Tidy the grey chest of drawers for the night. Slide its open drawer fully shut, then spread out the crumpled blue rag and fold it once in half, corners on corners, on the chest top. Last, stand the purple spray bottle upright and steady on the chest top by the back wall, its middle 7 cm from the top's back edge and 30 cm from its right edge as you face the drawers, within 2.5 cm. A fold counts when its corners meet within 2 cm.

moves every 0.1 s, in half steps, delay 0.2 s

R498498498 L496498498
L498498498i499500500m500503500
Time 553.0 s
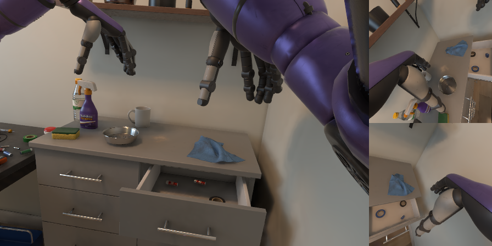C517 R534528411500600500580500560168t526482716i537682718m507683719r478684713l451681680e551516297 L427524481499600500420499440168t526518716i537318718m507317719r478316713l451319680e299520453

Li496500500m500534497r500518502l500504502
Li493500499m501577474r501572489l503539511
L496498498i492500499m503593433r503602448l510593492
Li494499499m503564426r504584408l513604443
Lm503525449r503536421l509563421
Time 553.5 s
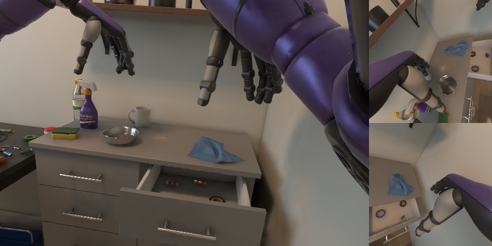C517 R534528411500600500580500560168t526482716i537682718m507683719r478684713l451681680e551516297 L427524481499600500420499440134t526519716i530318718m508399687r478394696l455370690e300520454

Li499500500r501506460l502516440
Lm500501490l500499479
Lm500500493r501500497l502501495
Ll501500497
Ll501499497
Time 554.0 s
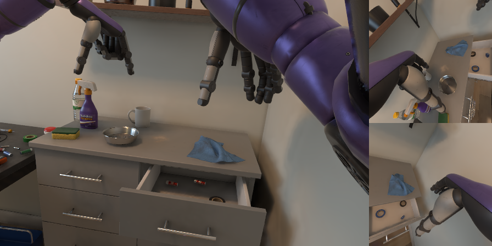C517 R534528411500600500580500560168t526482716i537682718m507683719r478684713l451681680e551516297 L427524481499600500420499440122t526519716i527317717m511424632r482430617l463434609e299520453

Ri497500500m500478499r500492501l500499500
Ri494500500m500431482r500452497l502474510 Ll500499498
Ri491500499m502404441r502398459l509421502 Ll500499498
Rm504425417r504402415l513394459
Rm503468436r508448411l510423419
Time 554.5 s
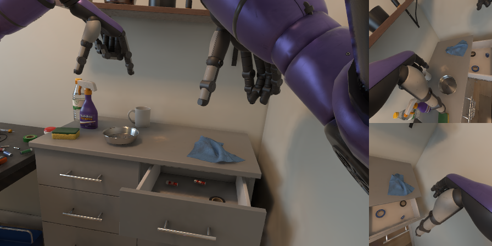C517 R534528411500600500580501560129t526481716i529682718m509592677r476597689l452618689e551516297 L427524481499600500420499440122t526519716i527317717m511424630r483430616l463432605e299520453

Rr503490455l507474429
Ri499500500m501499493r500500491l501500470
Rr500500496l502500494
Rm500500499r499501494l501501495
R496498500t500502501i500491502 L498498496t500498501i500509502
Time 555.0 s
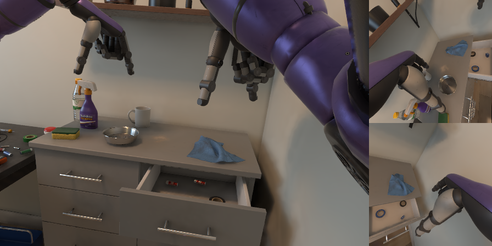C517 R534528411500600500580500560122t526481716i526682717m511576631r483570619l463567609e551516297 L427524481499600500420499440122t526519716i527317717m511424630r483430616l463432605e299520453

R491512529495500506500t500510501i500482502e510470517 L513510491500502500500t500490501i500518502
R482528568490500513500t500513501i500484501e517432542 L534524486502504500500t500487501i500517501
R482536591488500517500t500513501i500488500e518412554 L557542480502506498500t500487501i500512500
R482536593488500517500i500488500e512406556 L571552474500506498500i500512500
R480534586494498515500i500487500e506410551 L578556466500508496500i500513500
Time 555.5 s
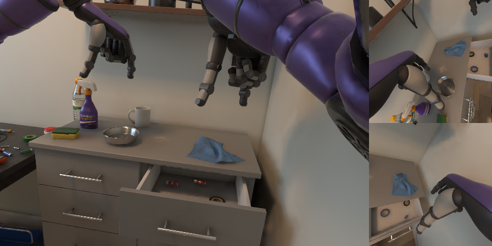C517 R531534423492599492580511559099t526494719i527663719m511576630r483570616l463568604e553504305 L435530479498600501419499442099t526506719i527338719m511424630r483430616l463432605e302518457

R483536583498494514500t500504498i500488500e501416544 L580554465503510494500t500496498i500513500
R487544581503490510500t500511500i500488500e498426538 L583558463503510492500t500490500i500513500e573554498
R491546583507486507500t500512500i500488500e492432535 L585558463503510490500t500488500i500513500e576564486
R508548573510480503500t500512500i500488500e493440527 L580560455503510490500t500488500i500512500e573566478
R533548562512476501500t500511500i500488500e498452518 L576558446507510491500t500489500i500512500
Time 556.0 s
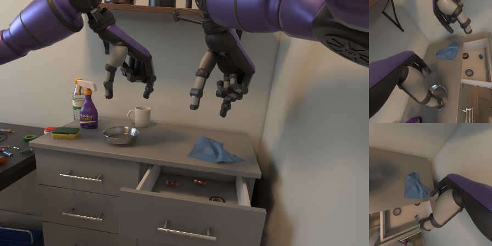C517 R526549449482596478570528565073t527509718i527640719m511576630r483570616l463568604e550478322 L460548469496600503414498449073t527492718i527361719m511424630r483430616l463432605e320525462

R559544547514472500500t500511500i500488500e506480501 L572556436509510491500t500489500i500512500
R575540532516472498500t500511500i500488500e514512483 L567556425511512493500t500489500i500512500
R580540523518472498500t500511500i500488500e516530480 L558554416515512494500t500489500i500511500
R580540519516472498500t500511500i500495500 L548552409519512494500t500489500i499504500
R571534516514476498500t499511500i499495500 L541550402521512494500t500489500i499505500
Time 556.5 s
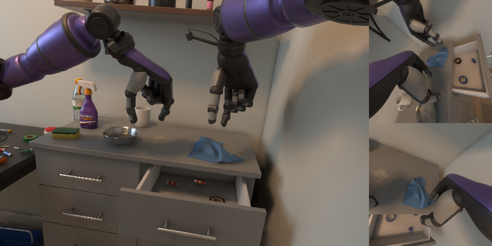C517 R541560459487596476550527582049t527524718i527623720m511576630r483570616l463568604e548471325 L477563454498599513410504456049t526476718i527378719m511424630r483430616l463432605e337540454

R557528512513480495500t499511500i499496500 L532548397521512496500t500488500i499504500
R541520509511486495500t500512500 L524546390523514496500t500487500
R528512503509492495500t501503500 L517544387522514498500t500497500
R512506499t501508499i501491498m500500497r500500497l500500498 L511542386522514498500t500492498i501509498m500500497r500499498l500499497
Rt500503500i500499500m499500500r500500499l501500500 L509540386524514501500t500498500i501501500m499500500r499500500l500500499e534534445
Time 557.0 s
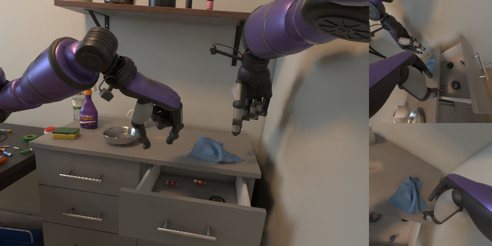C517 R556568463491597478533524591030t526541718i526618720m511576630r483570616l463568604e547476325 L485576427502593535407515467029t526459718i526382720m511424630r483430616l463432605e347555437

Rt500508499i501495499m499500498r500500498l501500499 L506540388524512501500t500491499i501506499m499500498r500500498l501500498e538530446
R498496496502500498500t501511498i502492498m499500495r500501495l501501496 L506542390522512500500t501488498i502509498m499500495r500500495l501499496e536530446
Rt500499500i500502500m499500501r500500501l500500501 L506550396522512502500t501486498i502513497l502499495e532526449
Rt499498501i499506501 L506562406520512502500t499503501i499494501m499500504r500500503l500500503e527520455
L507582438512510503500t499508502m499500504r500500504l500501503e511510475
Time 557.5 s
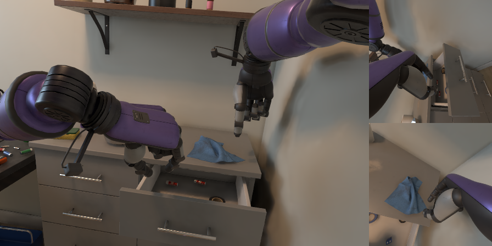C517 R557568463493598480534521592016t527551716i529609718m510576626r483570612l463569601e549476323 L488586398507581559404522482009t527445715i529395717m510424624r483429610l463431599e354565418

Ri500503501 L503602474504506502500m499499504r500500504l500500503e496500498
Rm499500500 L502600502498504502500i500496501m499500502l500500501e488492517
L500586516e489490525
R496496498m499500500 L500556522m498500501e492490531
Ri501500500m498500500 L501530526i501499500l501500501
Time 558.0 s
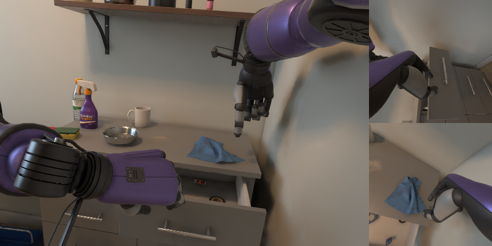C517 R557568463493598480534521592024t526547718i529617720m509576630r483570615l463568604e549476323 L489612391509575565403522488023t526453717i529384720m509424630r483430615l462432604e352567412

L502512520m498500500
Ri501501500m498500500 Li502499500
Rm498500500 Li500499500m498500499
Li500499500
Ri500501500m498500500 L498498500m498500499
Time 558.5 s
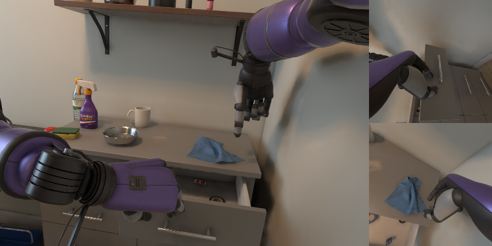C517 R557568464493598480534521592024t526547718i531616720m507576630r483570615l463568604e549476323 L490614394509577564403522488023t526453717i532384720m507423630r483430615l463432604e351565416

Li500499500
Ri500501500m498500500 Li500499500m498500500
R496494496i500501500m498500500 Li500499500m498500500
Ri501501500m497500500 Li500499500m498500500
Li500499500m497500500
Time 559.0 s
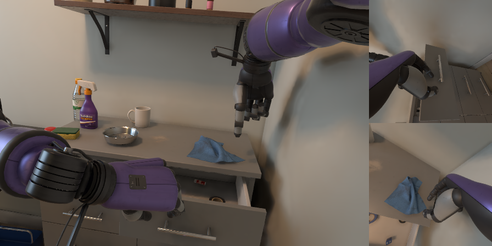C517 R557568463493598480534521592024t526547718i533616720m505577630r483570615l463568604e549476323 L490614394509577563403522488023t526453717i533384720m505423630r483430615l463432604e351565416

Ri500501500m497500500 Li500499500
Ri500501500 L498498500i500499500
hold
R496498498 L498500498
Rm499500500e469496523 Lm499500500e509486505
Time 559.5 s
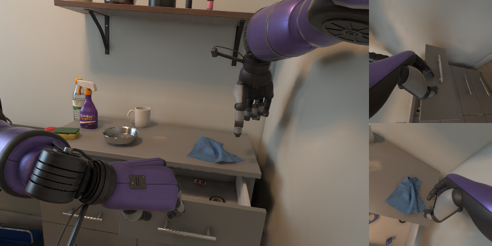C517 R557568463493598480534521592024t526547718i536616720m503576630r483570616l463568604e549476323 L490614395509577563403522488023t526453717i536384720m503424630r483430615l463432604e350565416

Re467492525 Le510482503
R498494496e461488524 Le508464503
Re459486524 Le510458503
Re459488524 Le508462503
Re459486524 Le508464503
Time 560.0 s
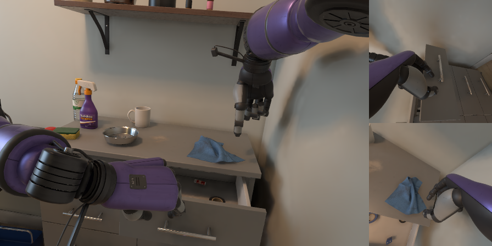C517 R557568463492598480533521592024t526547718i536617720m503576630r483570616l463568604e547472324 L490614394509577564403522487023t526453717i536384720m503424630r483430615l463432604e350559415

Re457482525 L498500500e510462503
Re455482527 Le510460503
R494494495e455482527 Le510460503
Re455482527 Lr499500500e512462503
Re453484527 Le512466503
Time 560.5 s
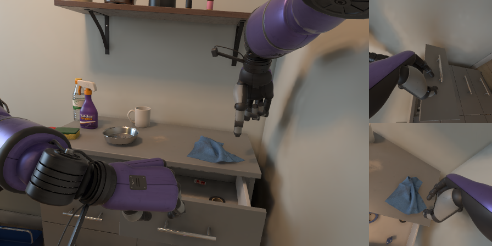C517 R557568463492598480533522592024t526547718i536617720m503576630r483570616l463568604e543467325 L490614395509576564403522487023t526453717i536384720m503424630r483430615l463432604e350549414

R497496494e453486527 L498498498e512470503
Re455488527 Le512476503
R496492496e457490527 L498496498e511482505
Re459494528 Le511488505
hold
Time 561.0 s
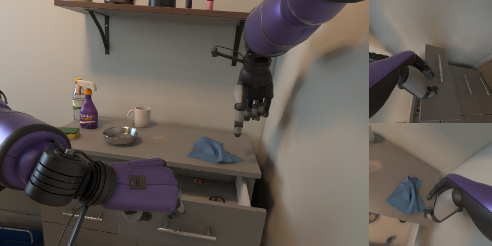C517 R557568463492598480533521592024t526547718i536617720m503576630r483570616l463568604e541463326 L490614394509577564403522488023t526453717i536384720m503424630r482430615l463432605e350542413

Rr499500500
hold
hold
hold
hold
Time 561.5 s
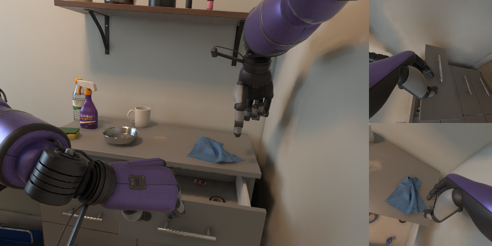C517 R557568463493598480534521592024t526547718i536617720m503576630r482570616l462568604e541462325 L490614394509577563403522488023t526453717i536384720m503424630r482430615l463432605e350541413

L501498510
L502498522
Rr501500500 L503498530
L502498532
L503500547i496498500
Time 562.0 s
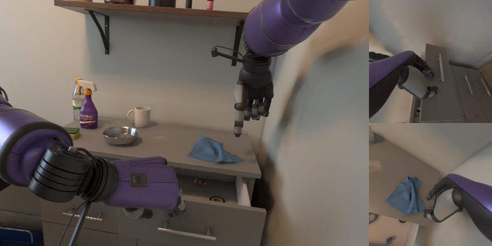C517 R557568463493598480534521592024t526547718i536617720m503576630r482570616l462568604e541462325 L490614397510577563403522488022t526453717i536386719m503424629r482430615l463432605e350540415

L504500559i495497500
L506500573i494497500e513484542
L507498583i493497500e515482548
L508498589i492497501e513480548
L508498591i492497501
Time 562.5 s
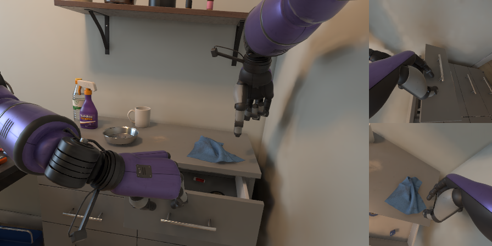C517 R557568463493598480534521592024t526547718i536617720m503576630r483570616l463568604e541462325 L492615410510577563403521489022t526453717i535385719m503424629r482430615l463432605e349537424

Rr499500500 L510496592i491498500
L510496590i491498500
L508496589i491498500
L508496589i490498500e516480540
L507494579e518482536
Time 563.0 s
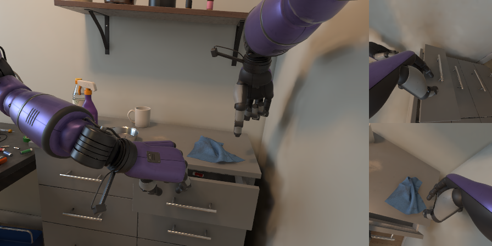C517 R557568463493598480534521592024t526547718i536617720m503576630r482570616l462568604e541462325 L495615431510578562403521489022t526453717i532384719m504426628r482430615l463432605e348531435

L507494567m498498502e517486526
L505494549m498498502
Rr501500500 L502494534i491498500
L500496522m498498502
L500498518m498498502
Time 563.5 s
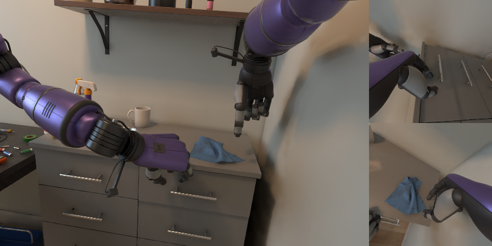C517 R557568463493598480534521592024t526547718i536617720m503576630r482570616l462568604e541462325 L497615445509578562403521489022t526453717i530383720m504427626r482430615l463432605e348527441

Lm498498502
L498498518m498498502
Li491496500
hold
hold
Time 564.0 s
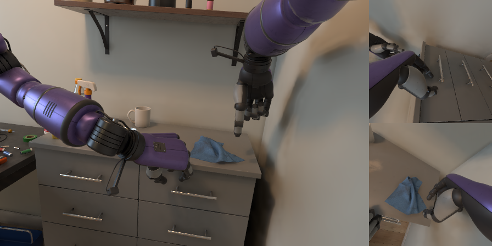C517 R557568463493598480534521592024t526547718i536617720m503576630r483570616l463568604e541462325 L498614445510578562403522489021t526453717i530385720m504427626r482430615l463432605e347527442

Rr499500500
Li491495500m498498503
hold
hold
Li491494500
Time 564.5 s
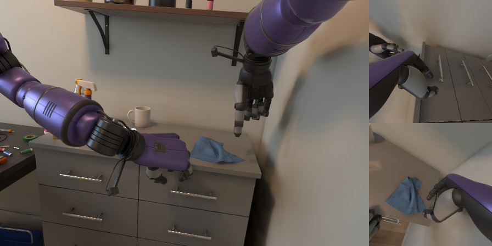C517 R557568463493598480534521592024t526547718i536617720m503576630r482570616l462568604e541462325 L498614445510577562403522490021t526453717i530385720m504427626r482430615l463432605e347527442

hold
hold
R496506496502500498500 L496492502
R496518496504498498500r501500500 L496486485i491494500
R496530496506498499500 L496470461500496498500i492495500
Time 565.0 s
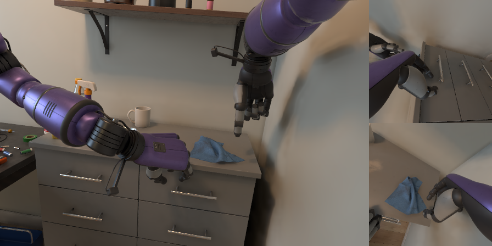C517 R557569463493598481534520592024t526547718i536617720m503576630r482570616l462568604e541463325 L497614445510577563403521489022t526453717i530383720m504427626r482430615l463432605e347527441

R498536496508498497500 L496452443494496499500i496501499e519510490
R499538494511498495500 L501422458484492500500i504509499m498496505e521498508
R498536496511498495500 L506398487476490499500i506510498m498498503e523484529
R496530496510500497500 L513390510470490501500i506509499m499496504e527474543
R498520496 L516396522466490502500i502507499m500498502e533470548
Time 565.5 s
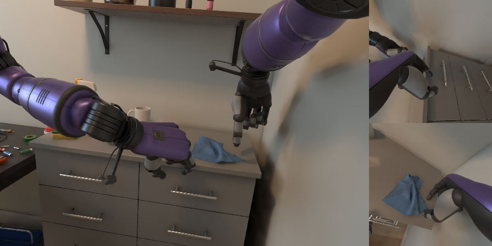C517 R557579464496599487532514594024t526547718i536617720m503576630r483570616l463568604e541469322 L497598436509583554404522482025t526453717i532377720m502428626r482430616l463432605e347526443

R499506494r499500500 L526410537466488502500m500497504e541468549
R497498494502498500500 L533430550466488502500m500499502e547468547
L541454567466488502500e551468546
L550470578466488500500e551468544
L553482586468488500500
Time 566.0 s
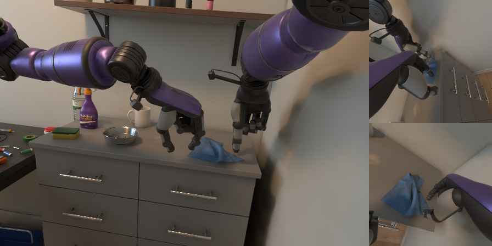C517 R558583464497599490531510594024t526547718i536617720m503576630r482570616l462568604e542472320 L505578446502597525406511467024t526453717i535380720m502426627r482430616l463432605e353517456

R496494496 L551492584470490499500r499500500
L542508571480492496500
Rr501500500 L532522554491494495500
L521526532497496494500
L514520518
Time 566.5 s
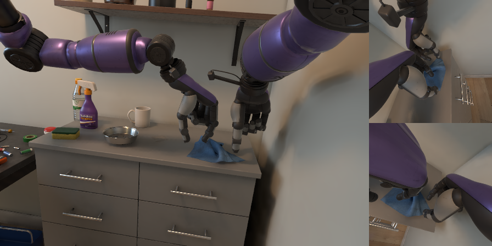C517 R557583464496599490531510594024t526547718i536617720m503576630r482570616l462568604e542472320 L518580464497600499409497459023t526453717i535380720m502427627r481430616l462432605e364510463

L505512507
hold
hold
Rr499500500
Lr499500500
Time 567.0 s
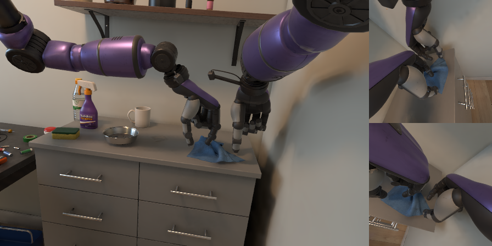C517 R557583464496599490531511594024t526547718i536617720m503576630r483570616l463568604e542472320 L520583467500600500409500458023t526453717i535380720m502427627r481430616l462432605e364511462

hold
hold
L496498498
Lr499500500
hold
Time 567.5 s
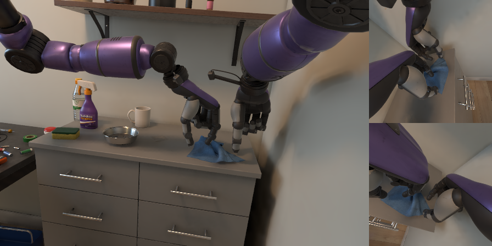C517 R557583464496599490531511594024t526547718i536617720m503576630r482570616l462568604e542472320 L520583467500600500409500458023t526453717i535380720m502427627r481430616l462432605e364512462

Rr501500500
hold
hold
hold
hold
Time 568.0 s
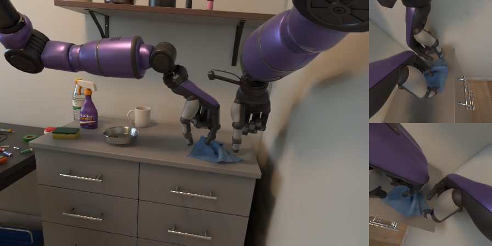C517 R557583464496599490531511594024t526547718i536617720m503576630r483570616l463568604e542472320 L520583467500600500409500458023t526453717i535380720m502427627r480430616l462432605e364512462

hold
Rr499500500
hold
Ll501500499
hold
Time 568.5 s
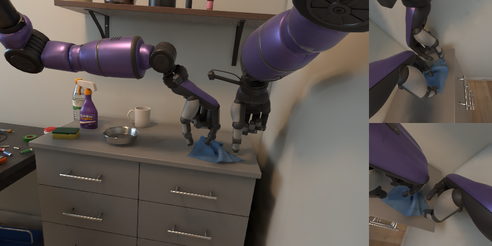C517 R557583464496599490531511594024t526547718i536617720m503576630r482570616l462568604e542472320 L520583467500600500409500458023t526453717i535380720m502427627r480430616l462432605e364512462

hold
hold
hold
hold
Rr501500500
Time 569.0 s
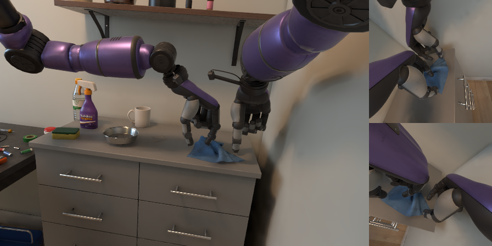C517 R557583464496599490531511594024t526547718i536617720m503576630r482570616l462568604e542472320 L520583467500600500409500458023t526453717i535380720m502427627r480430616l461432605e364512462

hold
hold
hold
hold
hold
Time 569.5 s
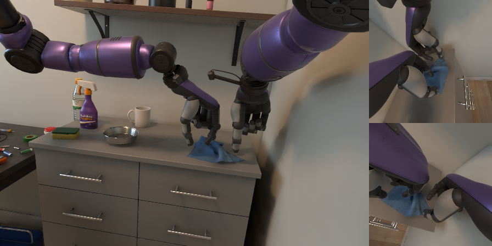C517 R557583464496599490531511594024t526547718i536617720m503576630r483570616l463568604e542472320 L520583467500600500409500458023t526453717i535380720m502427627r480430616l461432605e364512462

Rr499500500
hold
hold
Ll502500500
hold
